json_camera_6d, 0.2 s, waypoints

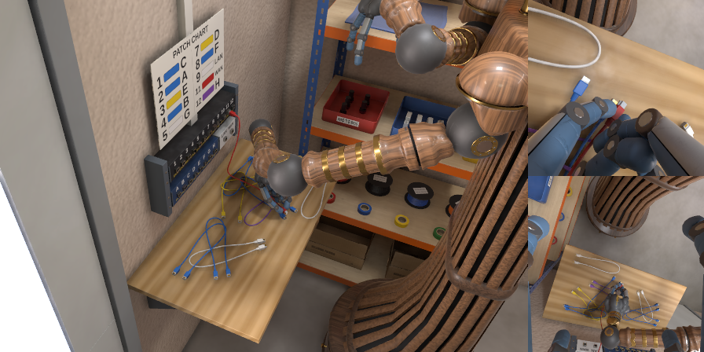R 349 -378 1455, 8 87 49, -71 40 -58, 195, tips 0 -110 179, 109 0 179, 0 109 179, -109 0 179. L 66 106 1702, 27 91 32, 58 11 -81, 0, tips 0 -20 147, 13 0 181, 0 25 107, -13 -1 181. Base. Camera 1254, 5 -75 -66
{"right": {"position": [0.349, -0.378, 1.455], "rotation": [0.701, 0.300, -0.646, -0.708, 0.399, -0.583], "gripper": 0.195, "thumb": [0.000, -0.110, 0.179], "index": [0.109, 0.000, 0.179], "middle": [0.000, 0.109, 0.179], "ring": [-0.109, 0.000, 0.179]}, "left": {"position": [0.066, 0.106, 1.702], "rotation": [0.767, -0.402, 0.500, 0.583, 0.110, -0.805], "gripper": 0.000, "thumb": [0.000, -0.020, 0.147], "index": [0.013, 0.000, 0.181], "middle": [0.000, 0.025, 0.107], "ring": [-0.013, -0.001, 0.181]}, "base": [0.000, 0.000, 0.000]}

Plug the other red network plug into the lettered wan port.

{"right": {"position": [0.349, -0.379, 1.456], "rotation": [0.700, 0.299, -0.648, -0.709, 0.396, -0.583], "gripper": 0.195, "thumb": [0.000, -0.110, 0.179], "index": [0.109, 0.000, 0.179], "middle": [0.000, 0.109, 0.179], "ring": [-0.109, 0.000, 0.179]}, "left": {"position": [0.065, 0.112, 1.708], "rotation": [0.768, -0.393, 0.505, 0.584, 0.109, -0.804], "gripper": 0.000, "thumb": [0.000, -0.026, 0.140], "index": [0.001, 0.000, 0.175], "middle": [0.000, 0.026, 0.113], "ring": [-0.001, 0.000, 0.175]}, "base": [0.000, 0.000, 0.000]}
